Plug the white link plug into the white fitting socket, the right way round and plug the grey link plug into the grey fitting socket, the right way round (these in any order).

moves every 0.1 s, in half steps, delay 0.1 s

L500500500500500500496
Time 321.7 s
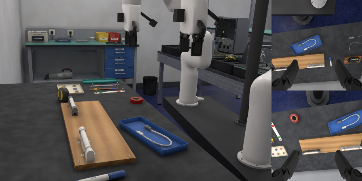C515 R495533540500600500520500402089e563485620 L542528464500600500520500402089e641495444

L497508505500492500500
L491520513500480500488
L481540523500460498500
L470558535501442498486
L464576544501426498500
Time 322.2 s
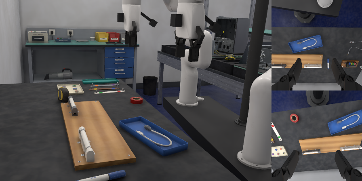C515 R495533540500600500520500402089e563485620 L539533467501600500538500407073e640494446

L459584550502416500486
L459586552502412501500
L458588552502410501486
L458588552502412501500
L458588552502412501485
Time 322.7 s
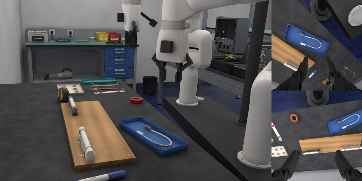C515 R495533540500600500520500402089e563485620 L529554479501600502589500455042e634488457

L458590552502412501500
L456586553503412503487
L459586550503416503500
L466584544503422503500
L473582534503438503500
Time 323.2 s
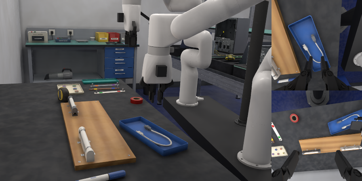C515 R495533540500600500520500402089e563485620 L520573490500600503598500520021e621483467

L483578521500456502500
L492564508500472502500
L497550505500484502500
L498528500501492504500
L500514500
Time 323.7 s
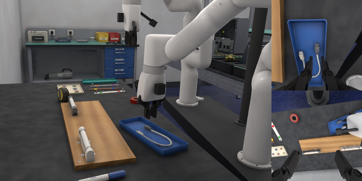C515 R495533540500600500520500402089e563485620 L516591495498600504584500554021e610482472

hold
hold
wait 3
L500512500
L500526500502500500500
L500540500
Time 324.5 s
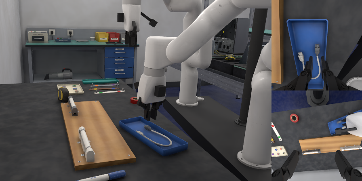C515 R495533540500600500520500402089e563485620 L516593495496600504584501554021e609482473

L498540500
L500536500
L500526500
L498518500
L500516500
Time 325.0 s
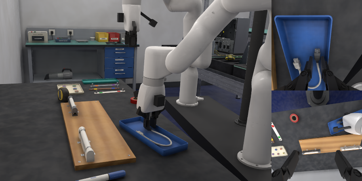C515 R495533540500600500520500402089e563485620 L516601495497600505584500554021e604482475

L502512500
hold
hold
hold
L500500500500500500479
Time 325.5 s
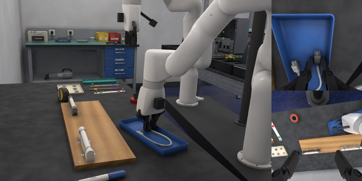C515 R495533540500600500520500402089e563485620 L516604495497600505584500554021e602483475

hold
hold
hold
hold
hold
L500482500
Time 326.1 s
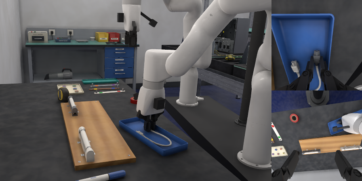C515 R495533540500600500520500402089e563485620 L516604495497600505584500555015e602483475

L500462500
L498432500
L500416500
L494396501500502500500
L488394501500506498500
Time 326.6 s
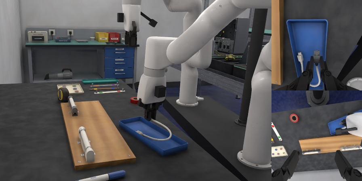C515 R495533540500600500520500402089e563485620 L516590495496600505584501554015e610482472

L462404506497508497500
L434420509497508497500
L408452513497508497500
L396478512500508498500
L388496514500508498500
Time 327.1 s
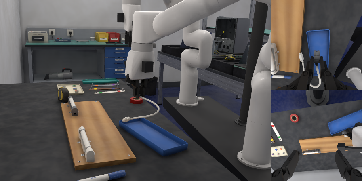C515 R495533540500600500520500402089e563485620 L502571497498600503587500549015e607482473

L388498514498510499500
L386498515498510500500
L388502514498510500500
L388500514498508500500
L387500517498508500500e399562532
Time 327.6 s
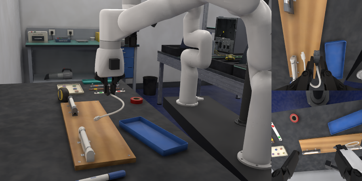C515 R495533540500600500520500402089e563485620 L475571501500600502591499542015e581489482

L389506516498508499500
L394514513498508500500
L407534515498508500500
L427558512498508500500
L452578514
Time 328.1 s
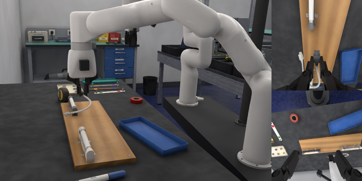C515 R495533540500600500520500402089e563485620 L450575505501600500593499536015e557508488

L473588509500504502500
L487584507
L496580507500502502500
L498562509
L499538511
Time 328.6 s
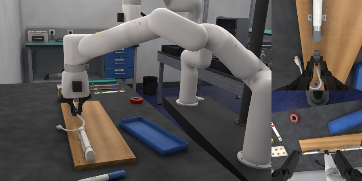C515 R495533540500600500520500402089e563485620 L445596507501600500594499533015e549519489

L498516507
hold
hold
hold
hold
hold
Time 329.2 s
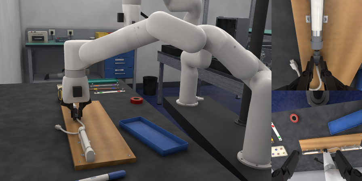C515 R495533540500600500520500402089e563485620 L445599508501600500594499533015e548520490

hold
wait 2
L496498509
L492498518498502500500
L491500523
L492502518
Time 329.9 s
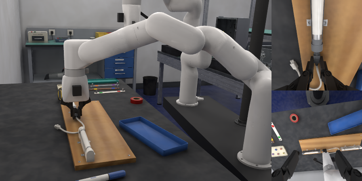C515 R495533540500600500520500402089e563485620 L444599510501600500595500532015e548521490

L495500512
L495498514
L495500522
L491500529502502501500
L489498536505502503500
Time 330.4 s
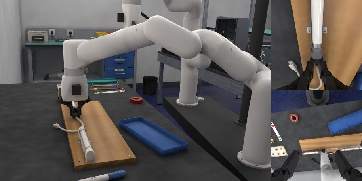C515 R495533540500600500520500402089e563485620 L443599513501600499595499532015e546525492

L488498540
L489498538505502503500
hold
hold
hold
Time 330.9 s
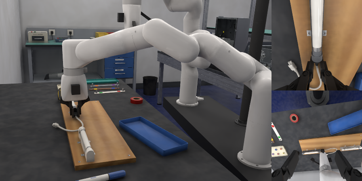C515 R495533540500600500520500402089e563485620 L442599514502600499595498532015e545528492

L494498524505500505500
L497498513503500505500
L500498502
L503498495500500502500
L502498493
hold
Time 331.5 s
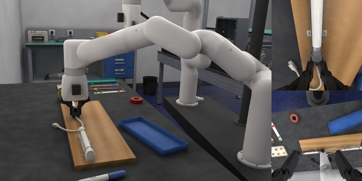C515 R495533540500600500520500402089e563485620 L442599514500600500595500532015e546525492

hold
L502498493500500500510
L502498493500500500509
hold
hold
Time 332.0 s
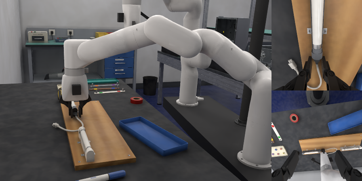C515 R495533540500600500520500402089e563485620 L442599513500600500595500532024e546524492

hold
hold
L500480500500498500500
L497462497502496500500
L481446480507484502500
L464452457512470505500
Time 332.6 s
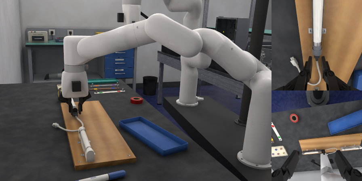C515 R495533540500600500520500402089e563485620 L442594513500600501594500534024e546524491

L448476435517454508500
L439494429519448512500
L445506440517456510500
L460508457510470508500
L479500481505486505500
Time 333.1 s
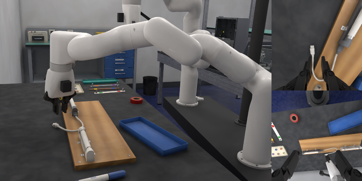C515 R495533540500600500520500402089e563485620 L430591499491599512576499565024e542529483

L490500494503494503500
hold
L500500500
hold
hold
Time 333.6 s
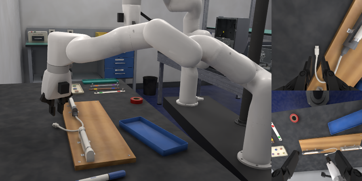C515 R495533540500600500520500402089e563485620 L428590497488598513573500568024e542530482

hold
hold
hold
L500514500498500500500
L500530502496500501500
L503548503496500501500
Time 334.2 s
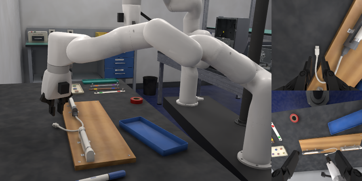C515 R495533540500600500520500402089e563485620 L428591497488598513573500568024e542530482

L502552501497500503500
L501542498497500503500
L500532498
L498522500
L500520500
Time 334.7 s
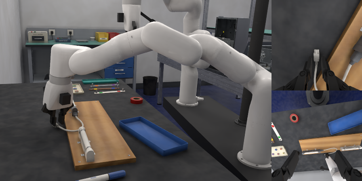C515 R495533540500600500520500402089e563485620 L428602497487599510573503568024e542529484

L500514500
hold
hold
hold
L500500500500500500476
hold
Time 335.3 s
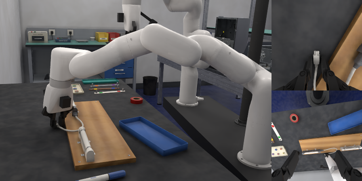C515 R495533540500600500520500402089e563485620 L428604497487599510573503568024e542530484

hold
hold
L500500500
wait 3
L500482500500496500500
L500462500500488502500
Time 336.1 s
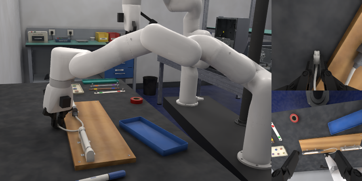C515 R495533540500600500520500402089e563485620 L428604497487599510573503568015e542530484

L501438498501472504500e520460515
L509436496501452504500
L518454491499428504500
L525472485497410505500
L531490484499402502500
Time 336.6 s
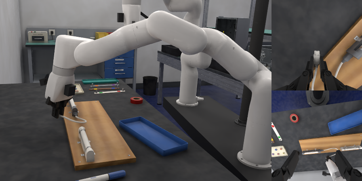C515 R495533540500600500520500402089e563485620 L430592496481598506548504587015e547521487

L531496484499398502500
L530498482497398503500
L531500486496398501500
L533500485496398501500
L533500483496396501500
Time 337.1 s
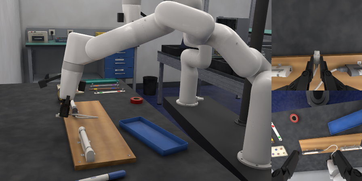C515 R495533540500600500520500402089e563485620 L437591492481598488466505594015e554514496

L533500485496398499500
L532502488496398499500
L534504487495398497500
L533504485495396497500
L533508485497398497500
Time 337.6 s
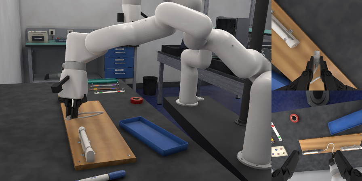C515 R495533540500600500520500402089e563485620 L445591488498597475406507534015e553519501

L533516483497406497500
L526532481500434498500e482528494
L518546481500462498500
L512542481501484498500
L508526482
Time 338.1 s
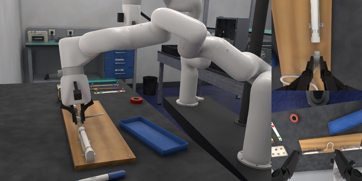C515 R495533540500600500520500402089e563485620 L452596484515596478405508469015e548526500

L503508487
L503504495
hold
hold
hold
